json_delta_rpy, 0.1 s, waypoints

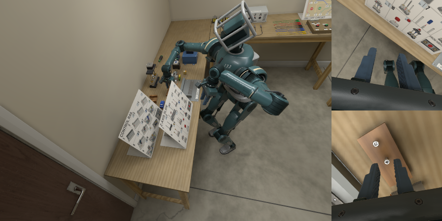R 445 -288 880, 0 -1 -100, 65 -76 1, 24. L 381 217 1160, 30 -6 -95, -19 -98 0, 35. Base. Camera 717 807 1912, -11 -64 -76, -92 35 -16

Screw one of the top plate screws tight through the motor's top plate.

{"right": {"position": {"x": -0.7, "y": -1.9, "z": -16.0}, "rotation": {"roll": 0.1, "pitch": 0.0, "yaw": -1.0}}, "left": {"position": {"x": -0.8, "y": 0.2, "z": 0.2}, "rotation": {"roll": -0.2, "pitch": -0.3, "yaw": 0.1}}, "base": {"forward": -0.1, "left": 0.1, "turn_left": 0.0}}
